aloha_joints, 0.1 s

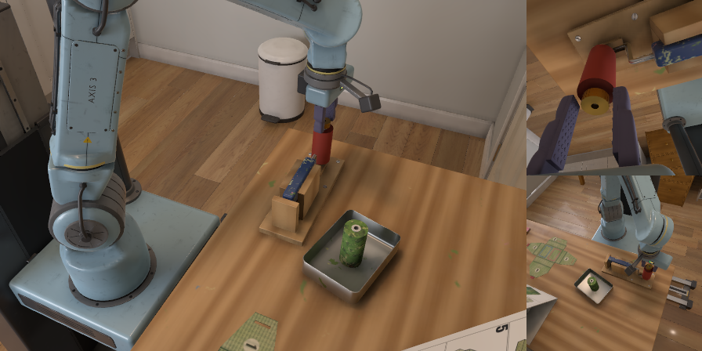R joints -36 11 7 107 -22 74 -149, 371 278 940, 0 -1 -100, -14 -99 1, 34. Torso joints 347. Camera 559 -365 1419, -31 67 -67, 91 42 -1
[-0.626, 0.191, 0.124, 1.866, -0.390, 1.287, -2.603, 0.47, 0.347]

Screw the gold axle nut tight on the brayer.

[-0.633, 0.199, 0.127, 1.857, -0.392, 1.287, -2.593, 0.43, 0.347]
